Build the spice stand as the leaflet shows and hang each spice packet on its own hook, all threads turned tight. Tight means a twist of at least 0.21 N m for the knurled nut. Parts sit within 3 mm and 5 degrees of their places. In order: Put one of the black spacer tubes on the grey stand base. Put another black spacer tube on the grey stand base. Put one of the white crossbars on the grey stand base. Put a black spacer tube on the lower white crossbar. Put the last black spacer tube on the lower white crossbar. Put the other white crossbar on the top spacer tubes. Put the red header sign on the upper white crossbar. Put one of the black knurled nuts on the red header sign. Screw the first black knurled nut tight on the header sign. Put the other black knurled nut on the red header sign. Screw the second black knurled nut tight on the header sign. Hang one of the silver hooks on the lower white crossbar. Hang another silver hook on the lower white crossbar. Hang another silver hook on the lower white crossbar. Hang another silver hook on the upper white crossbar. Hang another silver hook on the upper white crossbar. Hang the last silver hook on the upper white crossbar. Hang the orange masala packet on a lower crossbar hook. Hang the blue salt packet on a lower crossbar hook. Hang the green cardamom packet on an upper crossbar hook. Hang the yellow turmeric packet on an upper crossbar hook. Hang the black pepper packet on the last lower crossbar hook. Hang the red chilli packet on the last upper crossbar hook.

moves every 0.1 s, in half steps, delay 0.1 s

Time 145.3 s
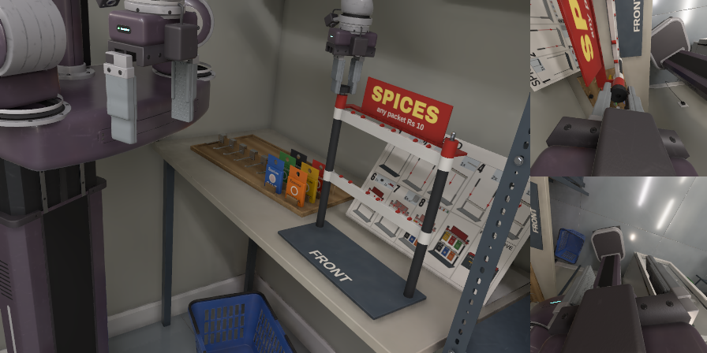C524 R469546389500600500453500412094e421447415 L549558514500600500400500503028e494459506

L497498503500602500500
L499498504500602500500
L499498504500602500500
L500498503500596500500
L500498503500560500500
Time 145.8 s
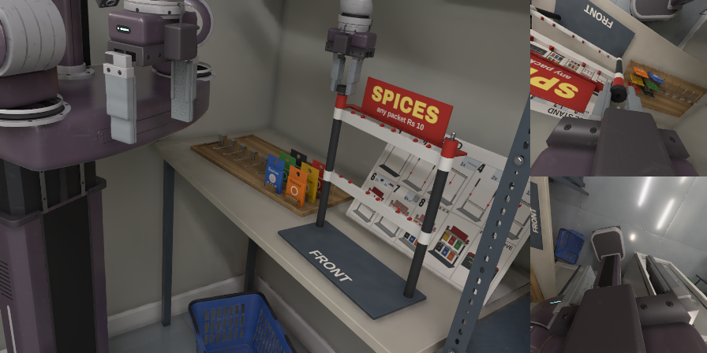C524 R469546389500600500453500412094e421447415 L548558514500600500436500577028e494459506

hold
hold
hold
L500496503500500500513
hold
hold
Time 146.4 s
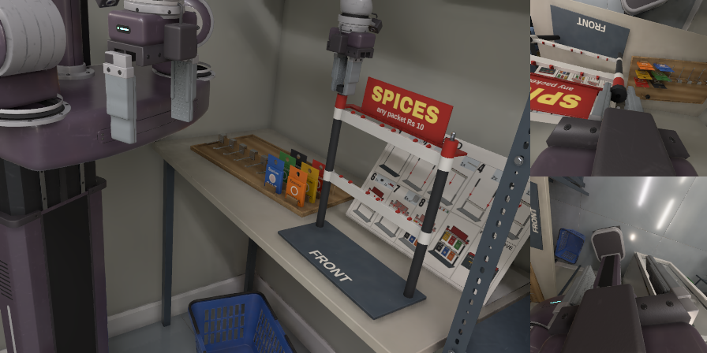C524 R469546389500600500453500412094e421447415 L549558515501600500444500583042e494459506

hold
L497500500500476500500
L499498499500436500500
L499498499500408500500
L497498500500400500500
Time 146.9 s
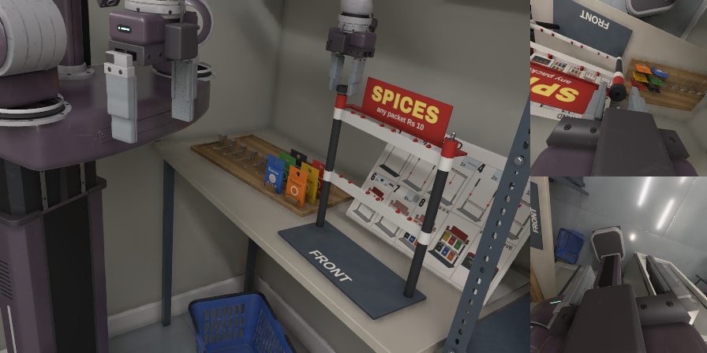C524 R469546389500600500453500412094e421447415 L549558515501600500421500561041e494459506

L497500500500398500500
L497498500500396500500
L499498499499398501500
L499498499499400501500
L499498499500398500500
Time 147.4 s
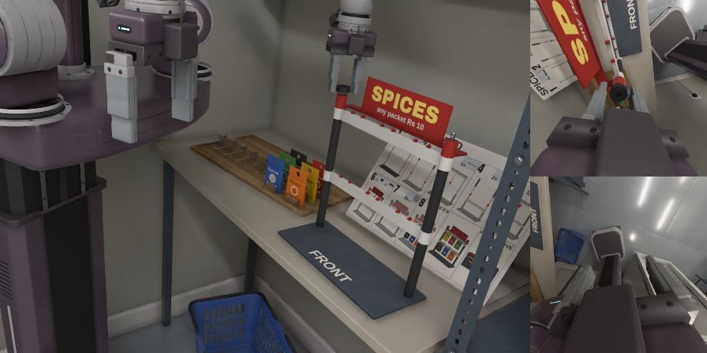C524 R469546389500600500453500412094e421447415 L549558515500600500404500471041e495459506

L497498500500398500500
L497498500500398500500
L497498500500398500500
L499498499500398500500
L499500499500398500500
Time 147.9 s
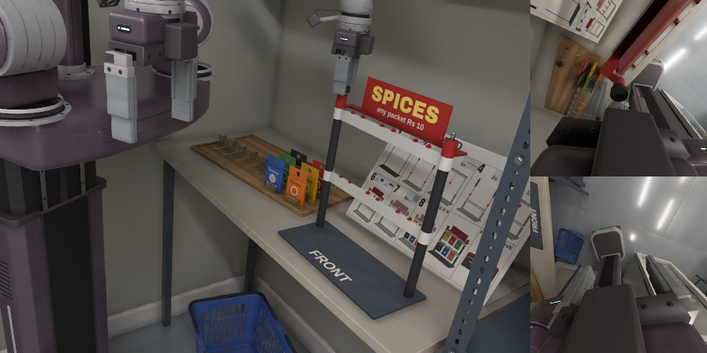C524 R469546389500600500453500412094e421447415 L549558515501600500469500405041e494459506

L499500499500398500500
L497498500499398501500
L499498501499398501500
L499498501500398500500
L497498500500398500500
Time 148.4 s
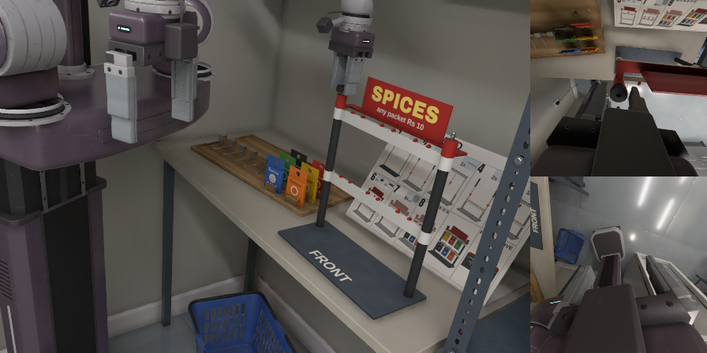C524 R469546389500600500453500412094e421447415 L549558515500600500560500420041e495459506

L499498499500398500500
L499498499500398500500
L499498499500398500500
L497498500500398500500
L497500500500398500500
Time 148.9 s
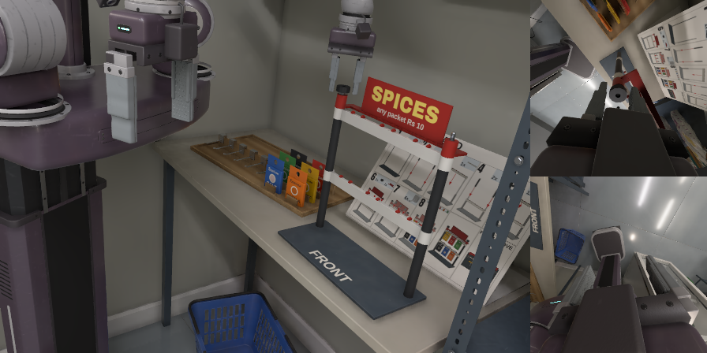C524 R469546389500600500453500412094e421447415 L549558515500600500600500502041e495459506

L497500500501420499500
L499500499501460499500
hold
hold
L497498500500502500460
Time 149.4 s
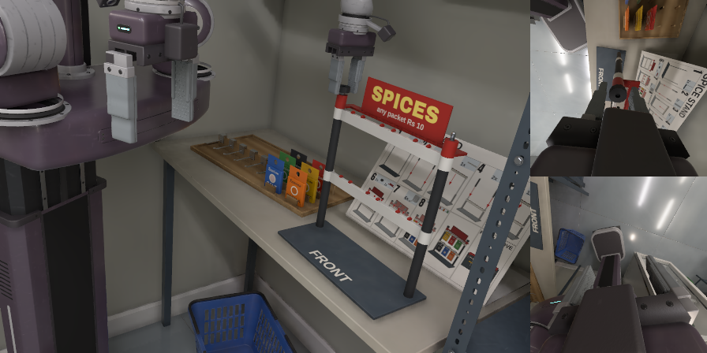C524 R469546389500600500453500412094e421447415 L549558515501600500588499547041e495459506

hold
hold
hold
L499498501500508500500
L499498501500542500500
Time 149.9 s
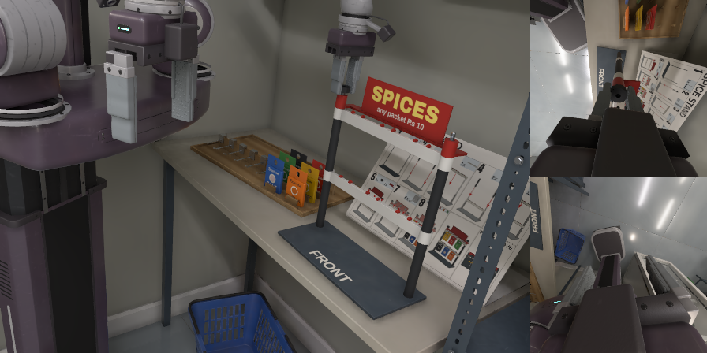C524 R469546389500600500453500412094e421447415 L549558515500600500590500544029e495459506

L499498501500580500500
L499498501500598500500
L499498501500602500500
L499498501500602500500
L499498501500602500500
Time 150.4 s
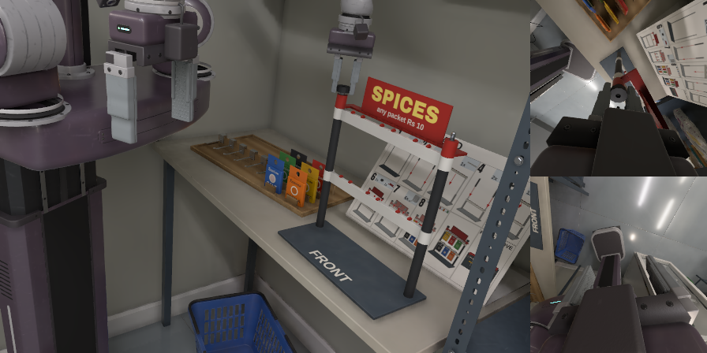C524 R469546389500600500453500412094e421447415 L549558515500600500592500461029e495459506

L499498501500602500500
L499498501500602500500
L497498500500602500500
L499498501500602500500
L499498501500602500500
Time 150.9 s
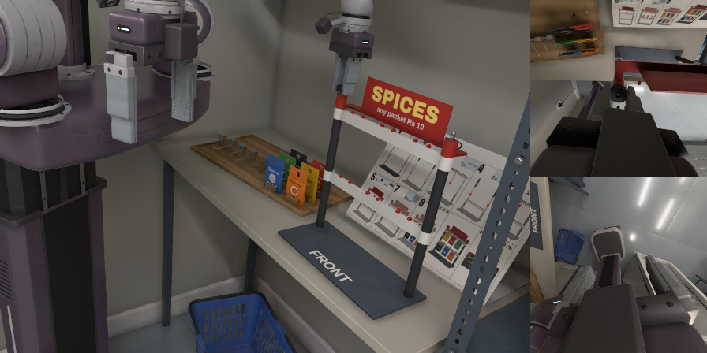C524 R469546389500600500453500412094e421447415 L549558515500600500522500402029e495459506

L499498501500604500500
L499498501500602500500
L497498503500602500500
L497498503500602500500
L497498503500602500500
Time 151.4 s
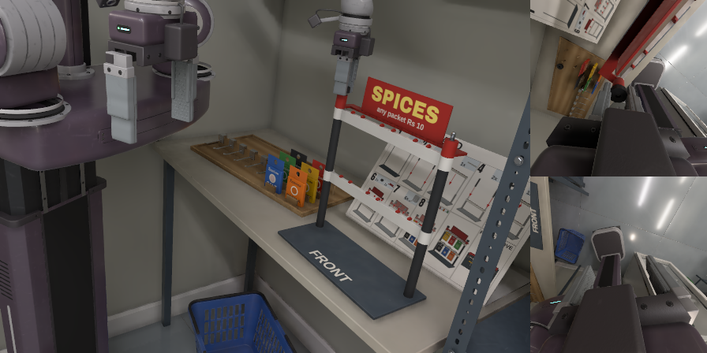C524 R469546389500600500453500412094e421447415 L549558514500600500432500426029e495459506

L497498503500602500500
L497498503500602500500
L497496503500602500500
L499496501500602500500
L499496501500602500500
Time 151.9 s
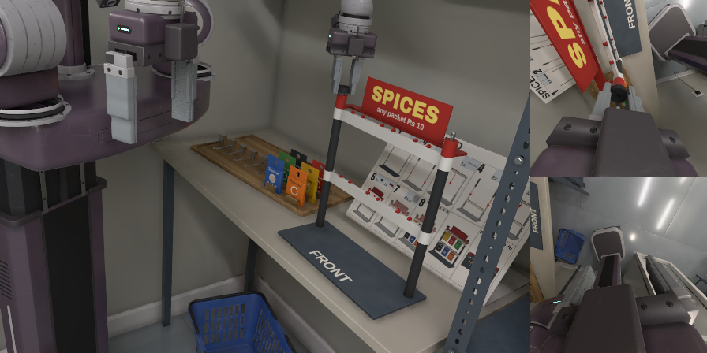C524 R469546389500600500453500412094e421447415 L549558514500600500401500512029e495459506

L499496501500602500500
L499496501500602500500
L499496501500596500500
L499496501500560500500
L499496501500522500500
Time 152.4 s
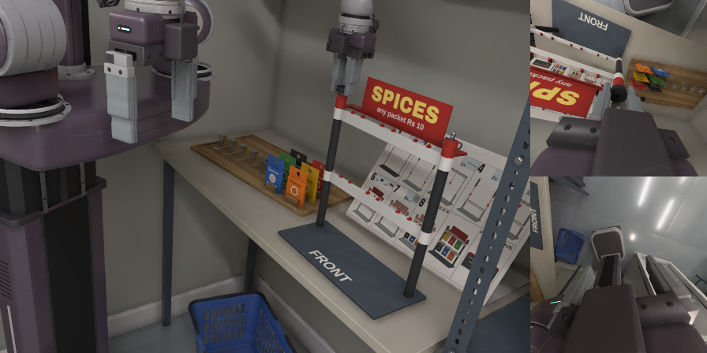C524 R469546389500600500453500412094e421447415 L549558514500600500442500581029e495459506

hold
hold
L499496501500500500512
hold
hold
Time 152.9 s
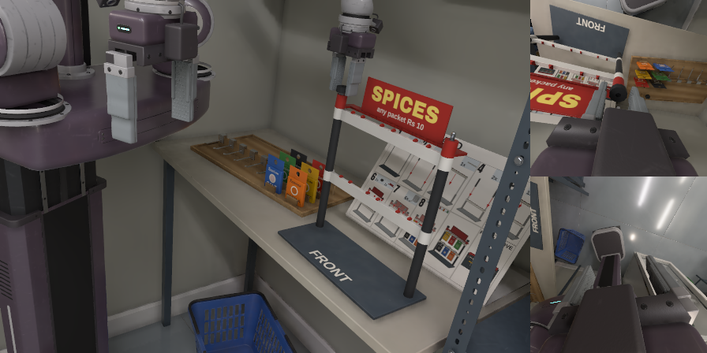C524 R469546389500600500453500412094e421447415 L549558515500600500443500582041e495459506

hold
L497500500500492500500
L497500500500456500500
L499498499500418500500
L499498499500402500500
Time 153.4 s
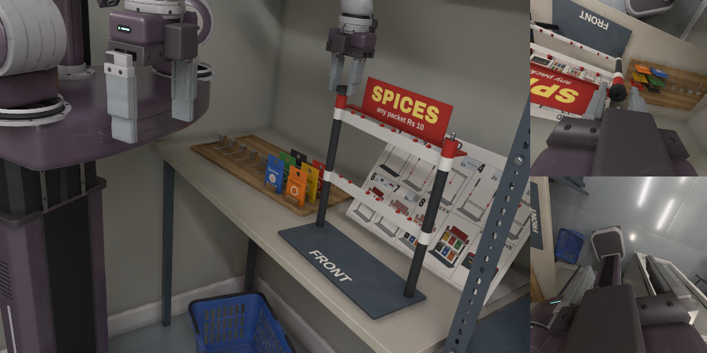C524 R469546389500600500453500412094e421447415 L549558515500600500420500561041e495459506

L497498500500400500500
L497498500500398500500
L499498499500398500500
L499498499500398500500
L499498501500398500500
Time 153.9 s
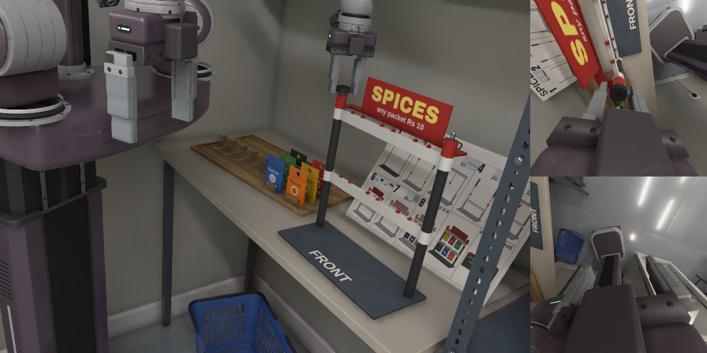C524 R469546389500600500453500412094e421447415 L549558515500600500408500461041e495459506

L499498501500398500500
L499498499500398500500
L499498499500398500500
L497498500500398500500
L497498500500398500500
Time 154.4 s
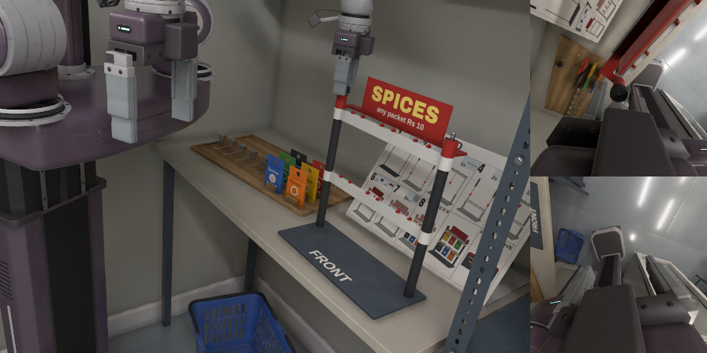C524 R469546389500600500453500412094e421447415 L549558515501600500469500405041e495459506

L497500500500398500500
L499500499499398501500
L499498499499400501500
L497498500500398500500
L497498500500398500500
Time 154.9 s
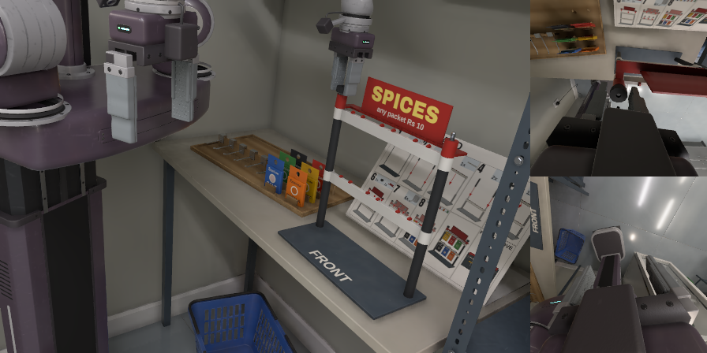C524 R469546389500600500453500412094e421447415 L549558515500600500560500420041e495459506

L499498499500398500500
L500498500500398500500
L497498500500398500500
L497498500500398500500
L499498499500398500500
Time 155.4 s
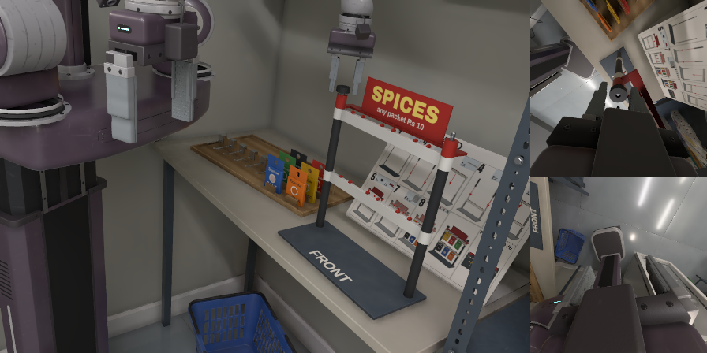C524 R469546389500600500453500412094e421447415 L549558515500600500600500503041e495459506

L499498499500406500500
L497500500501440499500
hold
L499500499500498500500
hold
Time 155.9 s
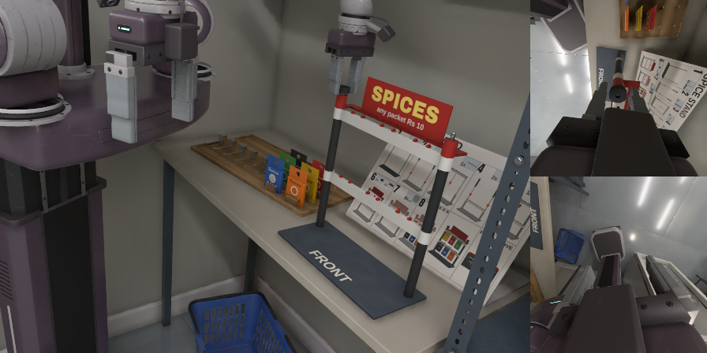C524 R469546389500600500453500412094e421447415 L549558515500600500589500546041e495459506

L499498501500500500460
hold
L497498500
hold
L500498500500524500500
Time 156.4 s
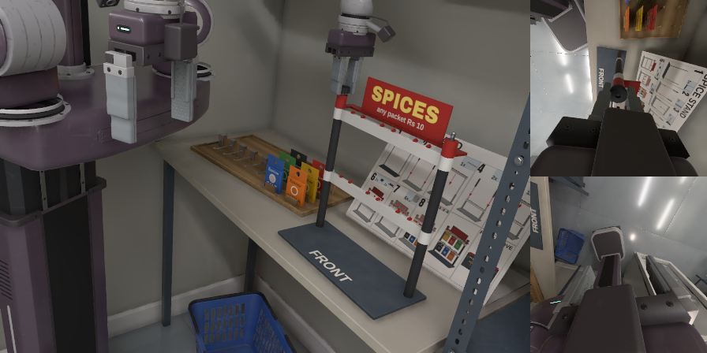C524 R469546389500600500453500412094e421447415 L548558515500600500588500547029e495459506

L500498500500564500500
L500498500500592500500
L499498499500600500500
L499498499500602500500
L497498500500602500500
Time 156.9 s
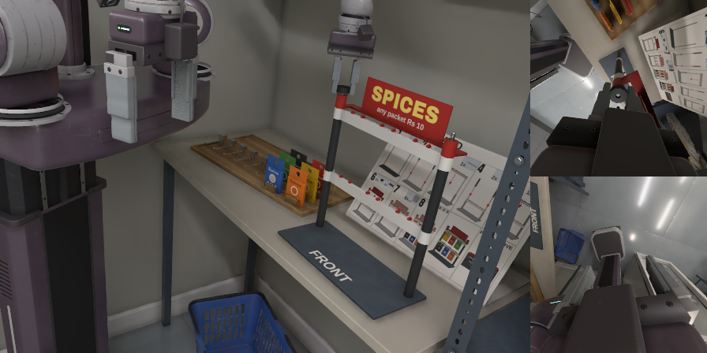C524 R469546389500600500453500412094e421447415 L549558515500600500595500470029e495459506

L497498500500602500500
L497498500500602500500
L497498500500602500500
L497498500500602500500
L497498500500602500500
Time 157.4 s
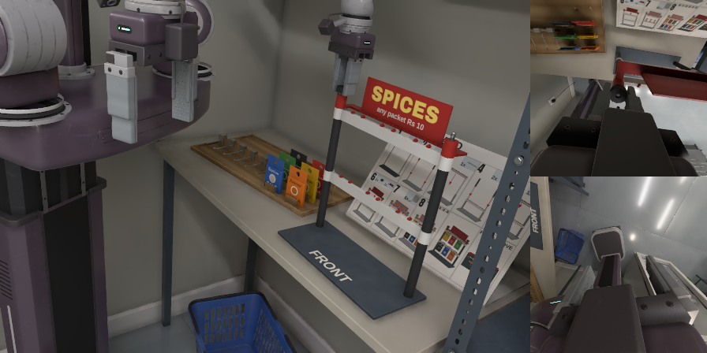C524 R469546389500600500453500412094e421447415 L549559515500600500531500405029e495459506

L496498501500602500500
L496498501500602500500
L496498501500602500500
L496498501500602500500
L497498503500602500500
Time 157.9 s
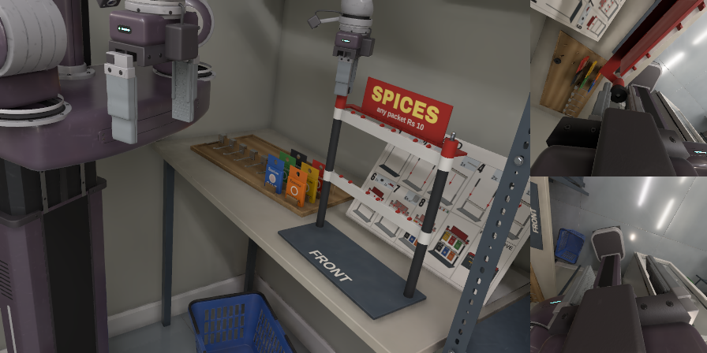C524 R469546389500600500453500412094e421447415 L549559514500600500440501420029e495459506

L497496503500602500500
L497496503500602500500
L497496503500602500500
L497496503500602500500
L497496503500602500500
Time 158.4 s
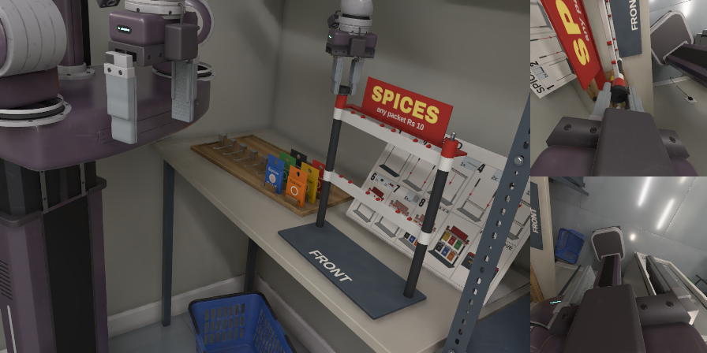C524 R469546389500600500453500412094e421447415 L549559514500600500400500503029e495459506

L499496504500602500500
L499496504500602500500
L499496504500602500500
L500496503500578500500
L500496503500538500500
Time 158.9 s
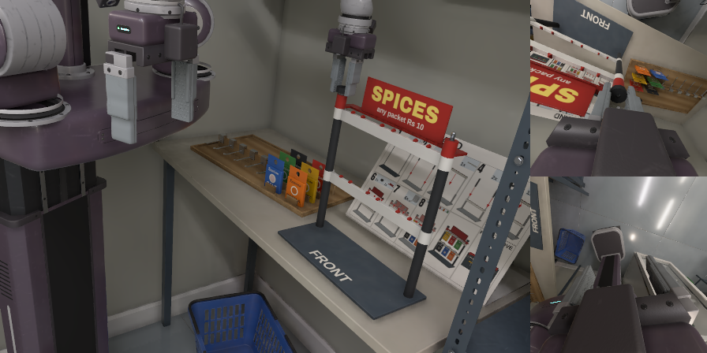C524 R469546389500600500453500412094e421447415 L548559514500600500439500579029e495459506

hold
hold
L500496503501500499512
hold
hold
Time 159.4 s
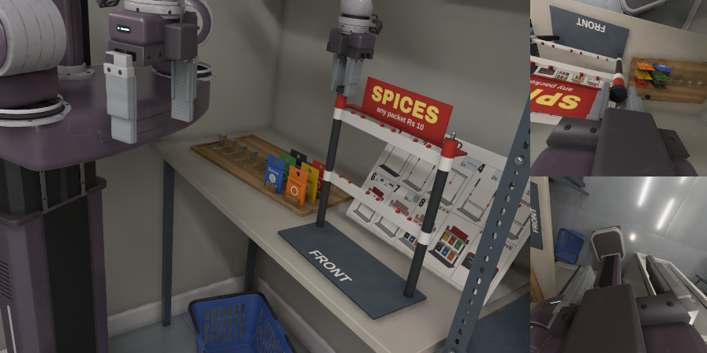C524 R469546389500600500453500412094e421447415 L549558515500600500444500583041e495459506

L499498501500498500500
L499498499500492500500
L499498499500458500500
L497498500500420500500
L497498500500400500500
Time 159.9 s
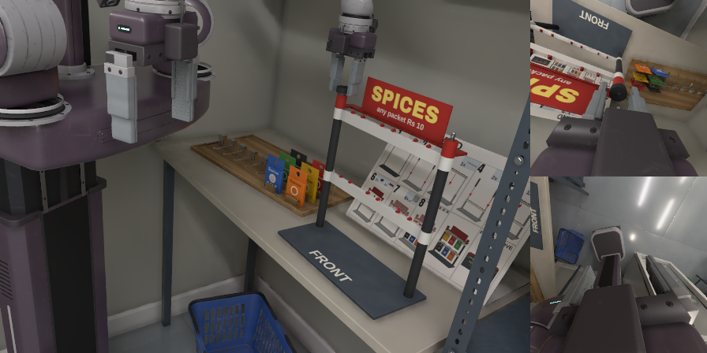C524 R469546389500600500453500412094e421447415 L549558515500600500421500561041e495459506

L497500500500398500500
L499500499500398500500
L499498499500398500500
L499498499500398500500
L497498500500398500500
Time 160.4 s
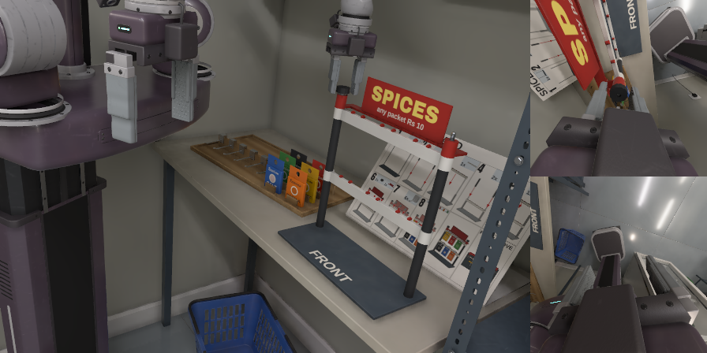C524 R469546389500600500453500412094e421447415 L549558515500600500404500471041e495459506

L497498500500398500500
L497498500500398500500
L499498499500398500500
L499498499500398500500
L497498500500398500500
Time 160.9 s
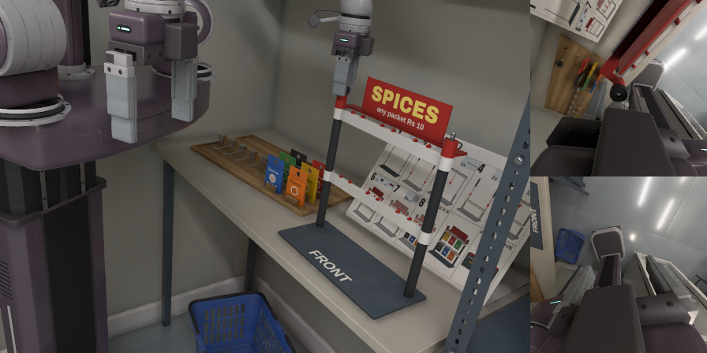C524 R469546389500600500453500412094e421447415 L549558515500600500469501405041e495459506

L497498500500398500500
L499498501500398500500
L500498500500398500500
L499500499500396500500
L499500499499396499500
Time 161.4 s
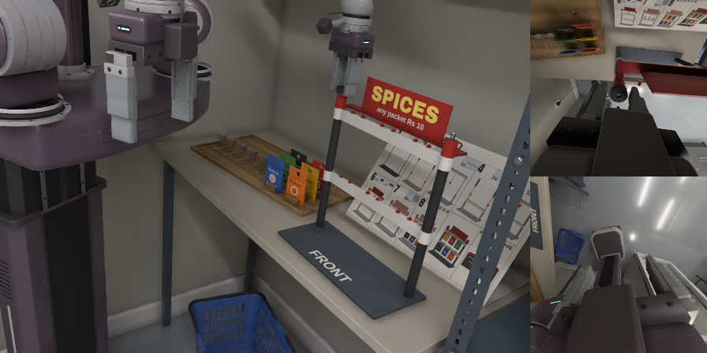C524 R469546389500600500453500412094e421447415 L549558515500600501560501420041e495459506

L497498500499398499500
L497498500500398500500
L497498500500398500500
L499498499500400500500
L499498499500400500500
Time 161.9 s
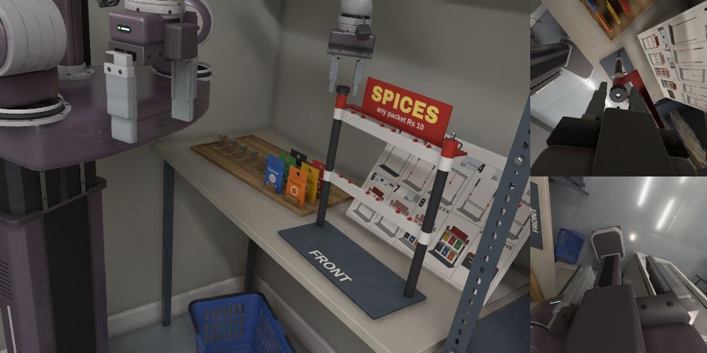C524 R469546389500600500453500412094e421447415 L549558515500600500599500512041e495459506

L499498499500406500500
L497500500500440500500
hold
hold
L499498499500500500500
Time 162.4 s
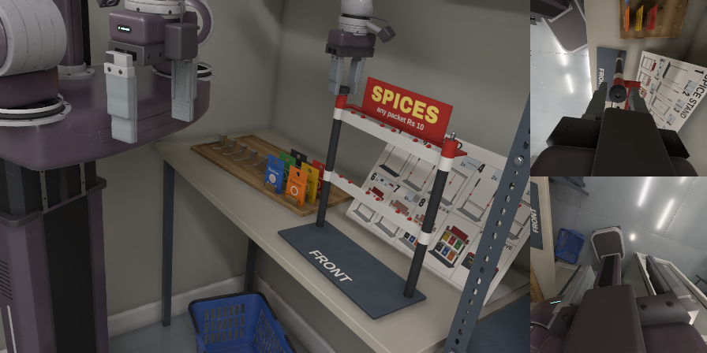C524 R469546389500600500453500412094e421447415 L549559515500600500589500546041e495459506

L499498499500500500460
hold
L499498501
hold
L499498501501522499500
L499498501500564500500
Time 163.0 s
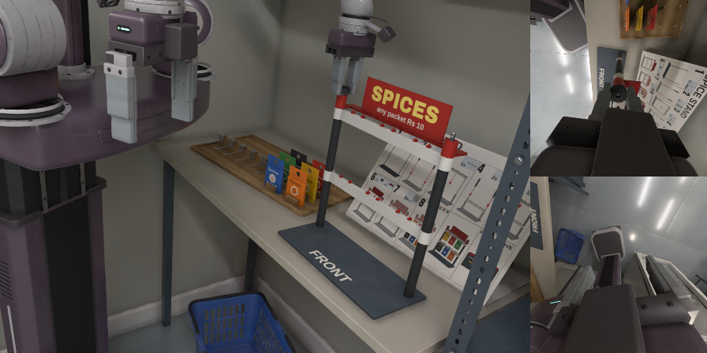C524 R469546389500600500453500412094e421447415 L549559515500600500591500541029e495459506

L499498501500592500500
L499498501499600499500
L499498501499602499500
L499498501500604500500
L499498501501602499500
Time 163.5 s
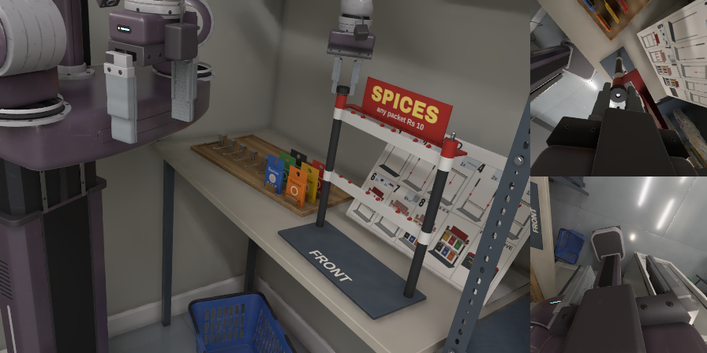C524 R469546389500600500453500412094e421447415 L549559515500600500592500462029e495459506

L499498501501602499500
L499498501500602500500
L499498501500602500500
L499498501500602500500
L499498501500602500500
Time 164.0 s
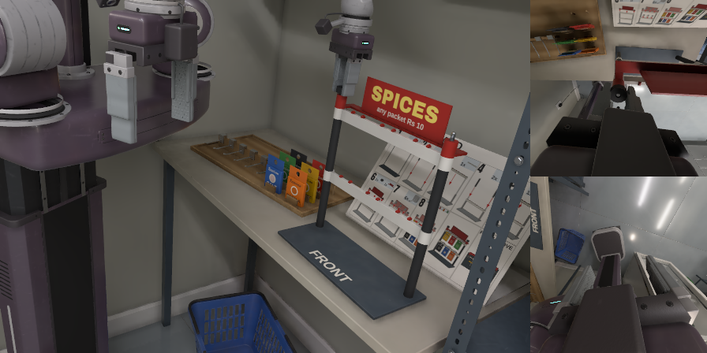C524 R469546389500600500453500412094e421447415 L549559515500600500522500402029e495459506

L499498501500602500500
L499498501499604499500
L499498501499602499500
L497498503500602500500
L497498503500602500500
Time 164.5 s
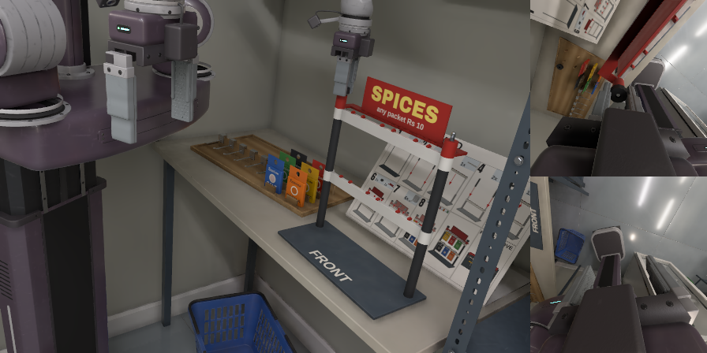C524 R469546389500600500453500412094e421447415 L549559514500600500433500426029e495459506

L497498503500602500500
L497498503500602500500
L499498501500604500500
L499496501500604500500
L499496501500602500500
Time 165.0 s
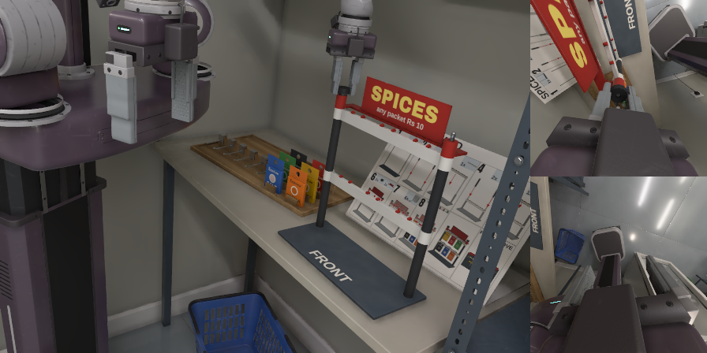C524 R469546389500600500453500412094e421447415 L549559514500600500401500512029e495459506

L499498501501602499500
L497498500500604500500
L497498500500582500500
L497498500500542500500
hold
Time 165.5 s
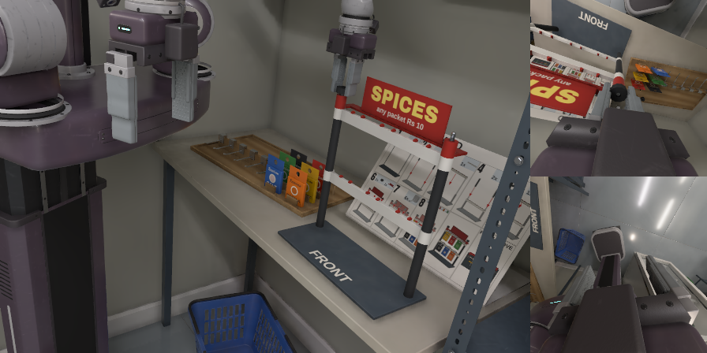C524 R469546389500600500453500412094e421447415 L549559515500600500441500581029e495459506

hold
L497498500500508500500
L497498500500514500500
hold
hold
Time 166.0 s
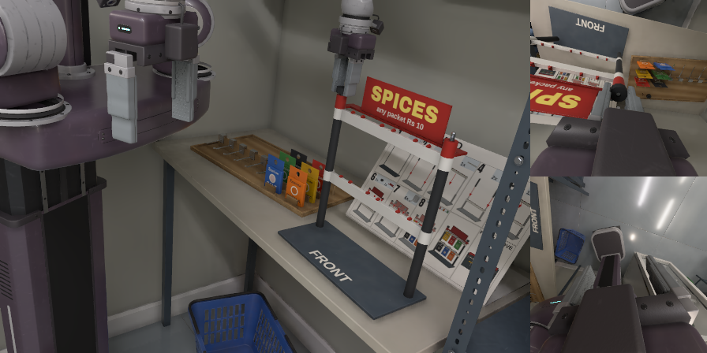C524 R469546389500600500453500412094e421447415 L549559515500600500447500585029e495459506

L497498500500508500500
L497498500500514500500
L497498500500512500500
hold
hold
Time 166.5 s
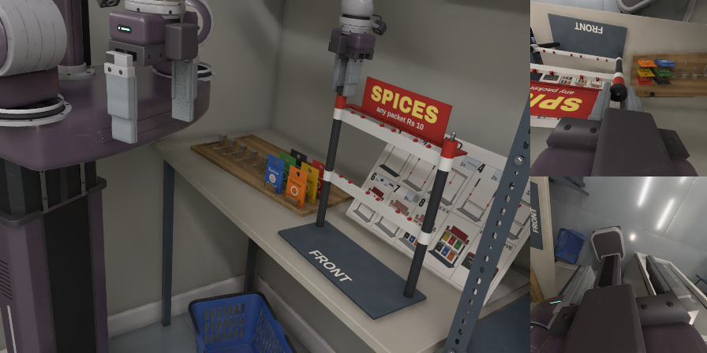C524 R469546389500600500453500412094e421447415 L549559515500600500453500588029e495459506

L497498500500502500512
hold
hold
L497498500
L497498500500492500500
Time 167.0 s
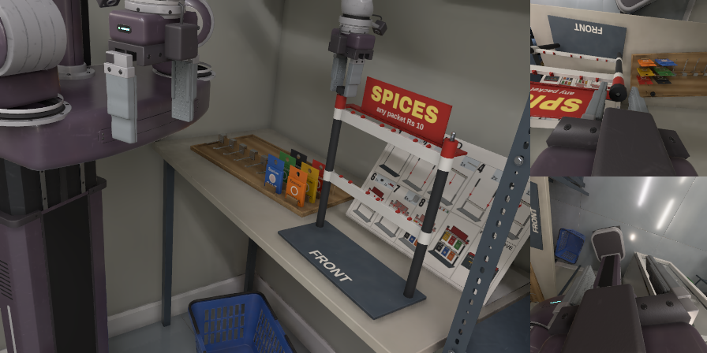C524 R469546389500600500453500412094e421447415 L549559515500600500453500588041e495459506

L497498500500454500500
L499498499500414500500
L499498499500396500500
L497498500500400500500
L497498500500434500500
